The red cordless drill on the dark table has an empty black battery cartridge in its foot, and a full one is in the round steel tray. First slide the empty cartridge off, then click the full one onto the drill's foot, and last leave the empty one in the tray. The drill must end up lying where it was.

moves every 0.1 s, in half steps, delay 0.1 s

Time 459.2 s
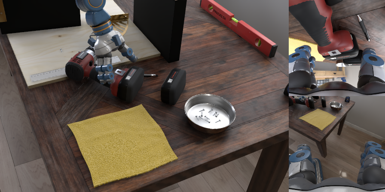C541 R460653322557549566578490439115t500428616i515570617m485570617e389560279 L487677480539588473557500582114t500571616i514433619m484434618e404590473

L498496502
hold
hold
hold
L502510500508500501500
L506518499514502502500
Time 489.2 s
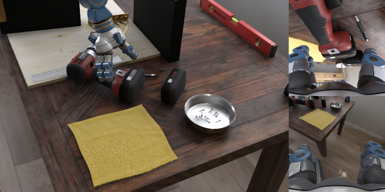C541 R460653322557549566578490439115t500428616i515570617m485570617e389560279 L488676481536590475556500583114t500572616i515430617m485429618e406588471

L505500489503470506500
L504502487503466506500
L506502487503466506500
L506500487503466506500
L506500487503466506500
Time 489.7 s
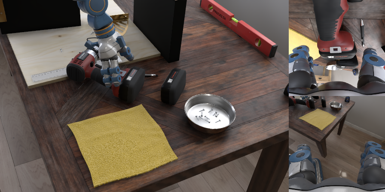C541 R460653322558549566578490439115t500428616i515570617m485570617e389560279 L489677478537592487531501595114t500572616i515430617m485430618e410581465

L509510489501472504500
L511520490501480504500
L512528496503488504500
L512528498
L510526499500500500500
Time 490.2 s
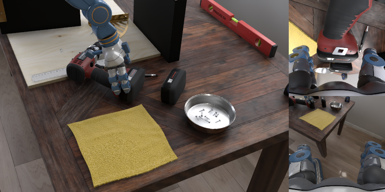C541 R460653322558549566578490439115t500428616i515570617m485570617e389560279 L492681475535594497508500600114t500572616i515430617m485430618e418578460

L506520499
L504512499
hold
hold
Lt500499500i500502500m500502500
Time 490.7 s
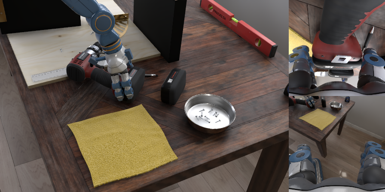C541 R460653322558549566578490439115t500428616i515570617m485570617e389560279 L494685475535594497508500600114t500572616i515430617m485430618e421581461

Lt500493500i500507500m500507500
Lt500488500i500512500m500511500
Lt500488500i500511500m500511500
Lt500493500i500503500m500499500
Lt500500502i500497501m500502502
Lt500496503i500500502m500508503
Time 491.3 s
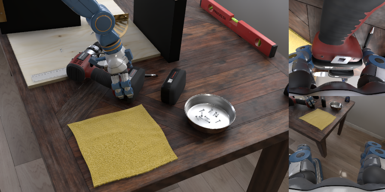C541 R460653322557549566578490439115t500428616i515570617m485570617e389560279 L494685475535594497508500600103t500563615i515441618m485435617e421581461

Lt500492504i500506503m500513504
Lt500490503i500507502
Lt500489502i500507501m500512502
hold
hold
hold
hold
hold
hold
hold
hold
Lm499512502
hold
hold
Lm499512503
hold
hold
Lm499513503
hold
hold
hold
hold
Lt500491502
hold
hold
hold
hold
hold
hold
hold
hold
hold
hold
hold
Li501505501
hold
hold
hold
hold
hold
hold
hold
hold
hold
hold
hold
Lm499513503
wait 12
Li500505501
Lt500495501i500503500m499508502
Lt500499500i500501500m500501500
Lt500501500i500499500m500499500
Lt500501500i500498500m500498500
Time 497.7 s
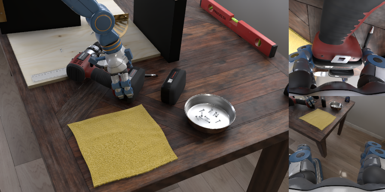C541 R460653322557549566578490439115t500428616i515570617m485570617e389560279 L494685475535594497508500600104t500565616i515441619m485434618e421581461

Lt500502501i500497501m500498501
Lt500502501i500497501m500497501
Li500497501
Lt500502500
Lt500502500m500501500
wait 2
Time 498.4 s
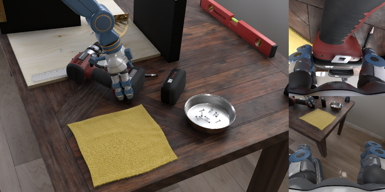C541 R460653322557549566578490439115t500428616i515570617m485570617e389560279 L494685475535594497508500600113t500569617i515436620m485431619e421581461

hold
Lt500499501
hold
L500498500
L502498500t500498501
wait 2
L500480500
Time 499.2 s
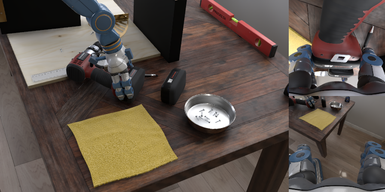C541 R460653322557549566578490439115t500428616i515570617m485570617e389560279 L494685475535594497508500600112t500569617i515436621m485431618e421581461

L500458500
L506440497502494498500t500501499i500498499
L511438494501486496500t500502498i500496497m500501499
L521456491503476494500t500496498i500501497m500507499
L529482490505468493500t500491498i500506497m500510499
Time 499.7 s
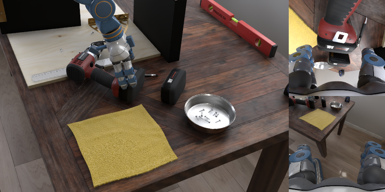C541 R460653322558549566578490439115t500428616i515570617m485570617e389560279 L496672474537593501500499600112t500568617i515435620m485432618e418574456

L533496489505464491500t500490499i500508498m500510499
L533500489505464491500t500490499i500509499m500510499
L531500490505466491500t500489500i500510500m500511500
L531500490505464491500t500488500i500511500m500512500
L531500490505464491500t500497500i500502500m500503500
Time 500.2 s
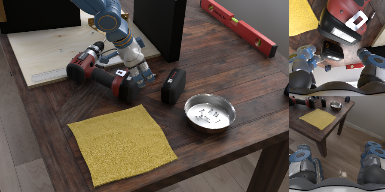C541 R460653322558549566578490439115t500428616i515570617m485570617e389560279 L505672471541589518468496595085t500554616i515447618m485447617e428570445

L533500487507464491500t500499500i500501500m500501500
L533500489507464491500t500497500i500504500m500503500
L535498489507464491500t500495500i500504500m500504500
L533498491505464491500t500498500i500501500m500502500
L533498489505464491500t500499500i500501500m500501500
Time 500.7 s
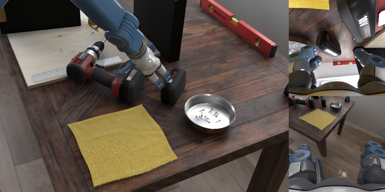C541 R460653322558549566578490439115t500428616i515570617m485570617e389560279 L514672468539584537438495578073t500548616i515452618m485453617e442570427

L533500489507464491500t500494500i500505500m500505500
L533500487507464491500t500499500i500502500m500501500
L533500487507464491500t500497500i500502500m500503500
L529502490505464491500t500501500m500499500
L525502492505472493500t500501500
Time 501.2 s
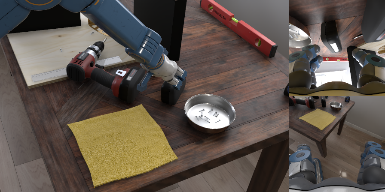C541 R460653322558549566578490439115t500428616i515570617m485570617e389560279 L523672465531579553415498553068t500546616i515455618m485455617e454576412

L520500495503480495500m500499500
L510500497502488498500
L502500500502494498500
L502498500
hold
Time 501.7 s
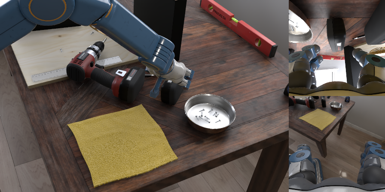C541 R460653322558549566578490439115t500428616i515570617m485570617e389560279 L526672464526577559408500540069t500546616i515455618m485455617e458581407

hold
L498500500
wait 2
L503510508t500499500i500502500m500502500
L506520517t500497500
L510530525500502500500t500499500
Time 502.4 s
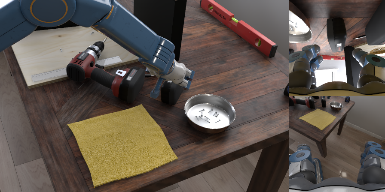C541 R460653322558549566578490439115t500428616i515570617m485570617e389560279 L527673465526577559408500540069t500546616i515455618m485455617e459582407

L510534527t500497500i500502500m500502500
L510532527t500500499i500501500m500501500
L509528523t500500499
L509526521t500501500
L509524519t500497501i500503500m500503500
